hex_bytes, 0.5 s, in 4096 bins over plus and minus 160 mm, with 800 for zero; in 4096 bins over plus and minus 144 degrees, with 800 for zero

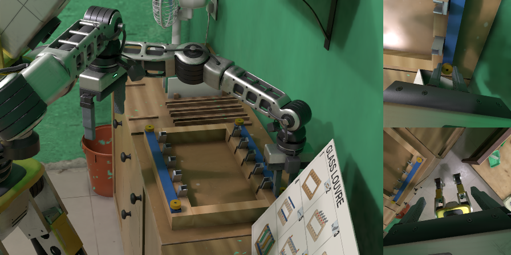R -147 615 1086, 0 100 0, -38 0 -92, 110. L 269 868 1223, 0 100 0, 99 0 15, 25. Base. Camera 941, 2 50 87, 100 -5 0

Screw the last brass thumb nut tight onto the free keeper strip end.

8008008008008008000008027FD80E800800800FFF800800800
